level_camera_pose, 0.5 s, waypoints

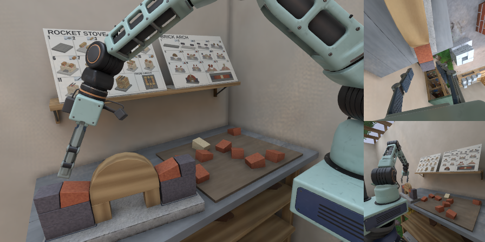R -304 223 447, -42 89 -16, 36 0 -93, 73. Base. Camera 1222, -1 27 96, 100 5 0
R424556362458589484536500407073 B500500500

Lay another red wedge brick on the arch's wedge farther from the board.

R450547390469593482540496409074
